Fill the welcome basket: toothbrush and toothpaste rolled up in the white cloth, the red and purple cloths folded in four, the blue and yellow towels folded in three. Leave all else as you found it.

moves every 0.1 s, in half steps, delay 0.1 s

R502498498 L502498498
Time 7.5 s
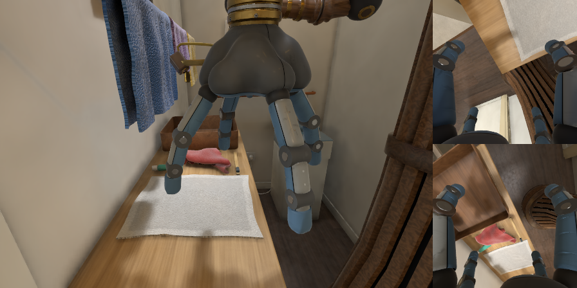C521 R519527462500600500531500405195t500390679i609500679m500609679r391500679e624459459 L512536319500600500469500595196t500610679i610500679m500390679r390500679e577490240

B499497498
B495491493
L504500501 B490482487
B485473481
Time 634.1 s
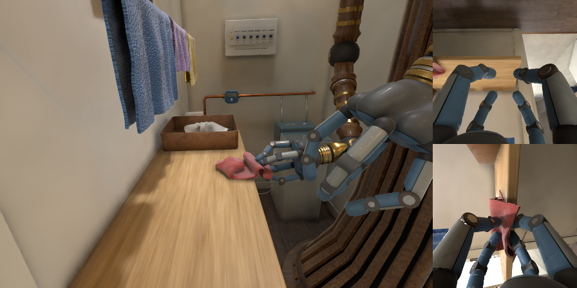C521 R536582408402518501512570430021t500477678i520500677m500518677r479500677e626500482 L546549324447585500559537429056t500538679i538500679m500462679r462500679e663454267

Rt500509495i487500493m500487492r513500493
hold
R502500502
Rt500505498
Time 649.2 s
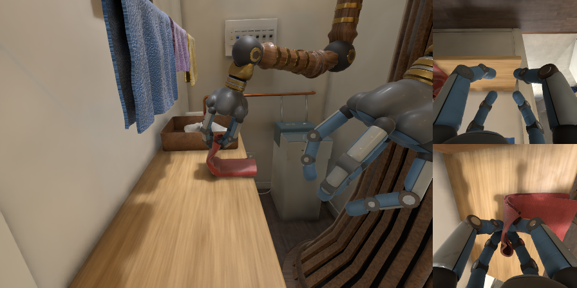C521 R499562409462593501565527429009t500484676i515503676m504513676r486497674e613501464 L546549324447585500559537429056t500538679i538500679m500462679r462500679e663454267

R538504502499500516500
R540506502498500518500e539498549
R540508502500500518500
R538510504500500518500
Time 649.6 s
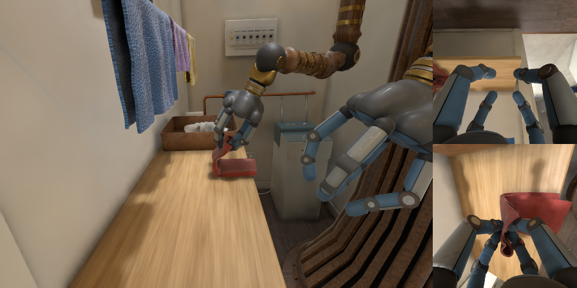C521 R507563409450587501561536429009t500484676i515502676m503513676r486497674e623501474 L546549324447585500559537429056t500538679i538500679m500462679r462500679e663454267

R538512502500500520500r510503495
R540514502500500520500
R540514502500500520500
R538516502500500520500
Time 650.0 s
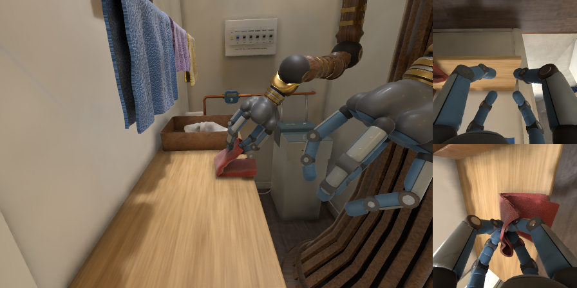C521 R515566409438578502554545429009t500484676i515502676m503513675r486497675e630499483 L546549324447585500559537429056t500538679i538500679m500462679r462500679e663454267

R536520501500500520500
R534520503498500520500
R530520502498500520500i488498494
R528520502500498518500
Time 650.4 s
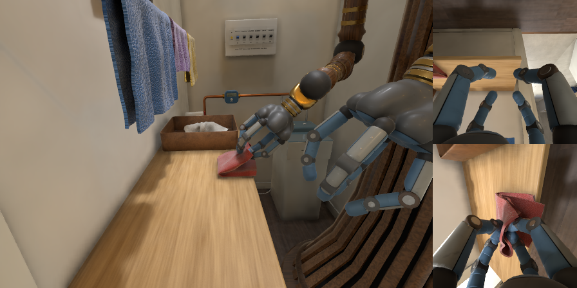C521 R522570409426568501547552429009t500483676i515502676m503512675r486497675e635498488 L546549324447585500559537429056t500538679i538500679m500462679r462500679e663454267

R524520503501500516500
R518520502499500516500
R510518500500500512500
R504514501
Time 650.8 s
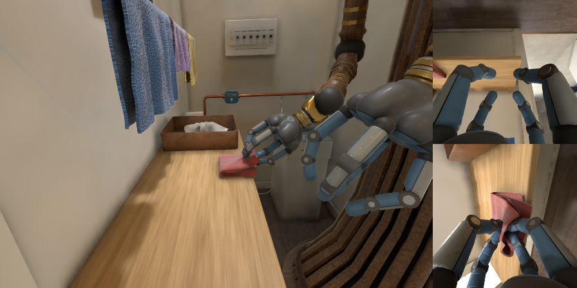C521 R525574409419558501540558429009t500483677i514502676m503512675r486497675e636497490 L547549324447585500559537429056t500538679i538500679m500462679r462500679e663454267

R496510501500500502500
R491510502
R489508504500500502500
R491506504
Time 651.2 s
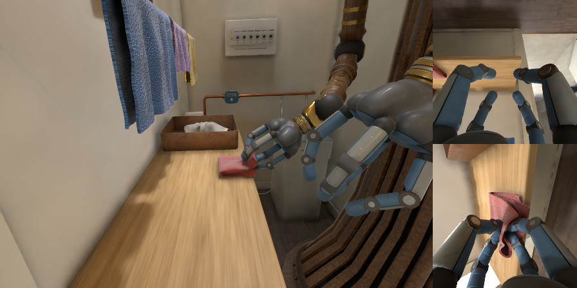C521 R523576409418558501540558429009t500483677i514502676m503512675r486497675e635498488 L546549324447585500559537429056t500538679i538500679m500462679r462500679e663454267

R493504503
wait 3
R500498502
hold
R498496502
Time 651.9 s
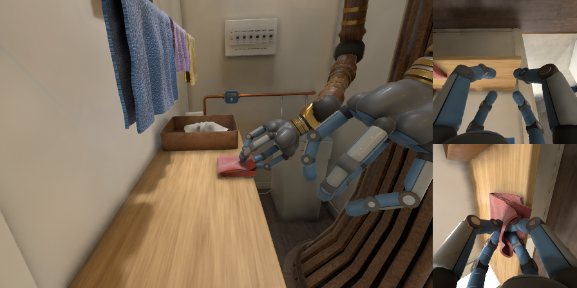C521 R522577409418558501540558429009t500483677i514502676m503512675r486497675e635498488 L546549324447585500559537429056t500538679i538500679m500462679r462500679e663454267

R498496502
R498496502
R498494502m497489494
R498494502t500504497i493498496m497494496r506503497
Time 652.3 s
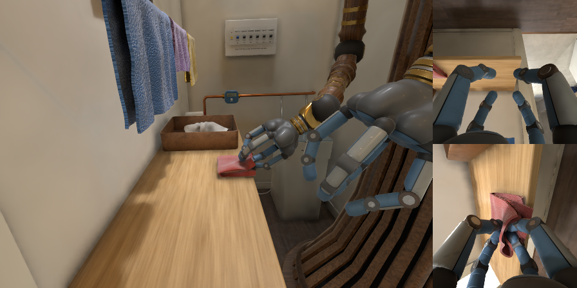C521 R522576409418558501540558429009t500483677i514502676m503512675r486497675e635498488 L546549324447585500559537429056t500538679i538500679m500462679r462500679e663454267

R498496502t500498500i502498500m497504501r497503501
R498496502t500493502i509499503m497512503r491503503
R500494502i509499503m497511503r491503503
R500494502t500491502i513499503m498514503r488502503
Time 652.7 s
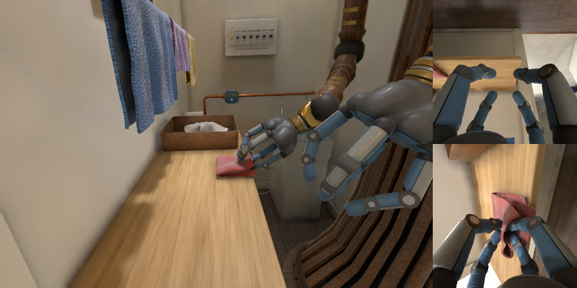C521 R521575409418558501540558429025t500477678i521501678m501521678r478499678e635498488 L546549324447585500559537429056t500538679i538500679m500462679r462500679e663454267

R500496502t500496501i506499502m499506502r495501502
R500496502t500494500i507500500m500507500r494500500
Rt500498500i502500500m500502500r498500500
R508498502t500496500i505500500m500504500r496500500
